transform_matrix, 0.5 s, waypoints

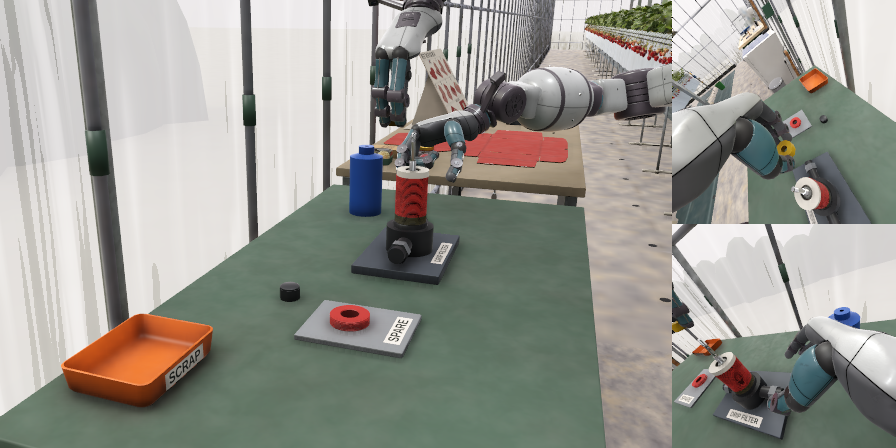R 760 -85 890, 0 78 -62, 100 0 0, 51, tips 22 9 153, 22 107 155, 8 55 93. L 782 110 1027, -1 1 -100, -3 -100 -1, 24, tips 22 -35 153, 34 -79 155, 9 -78 154. Base. Camera 556 1124 1171, 29 -91 -31, -95 -31 1
right matrix: 0.003 1.000 0.004 0.760 0.622 -0.005 0.783 -0.085 0.783 0.000 -0.622 0.890; gripper: 0.051; thumb: 0.022 0.009 0.153; index: 0.022 0.107 0.155; middle: 0.008 0.055 0.093
left matrix: 1.000 -0.028 -0.009 0.782 -0.028 -1.000 0.011 0.110 -0.009 -0.010 -1.000 1.027; gripper: 0.024; thumb: 0.022 -0.035 0.153; index: 0.034 -0.079 0.155; middle: 0.009 -0.078 0.154
base: 0.000 0.000 0.000

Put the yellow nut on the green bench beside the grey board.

right matrix: 0.003 1.000 0.002 0.761 0.615 -0.003 0.788 0.010 0.788 -0.001 -0.615 0.865; gripper: 0.052; middle: 0.008 0.054 0.092
left matrix: 0.823 -0.568 -0.008 0.803 -0.568 -0.823 0.009 0.164 -0.011 -0.003 -1.000 0.957; gripper: 0.009; thumb: 0.024 -0.064 0.144; index: 0.032 -0.064 0.150; middle: 0.008 -0.066 0.149
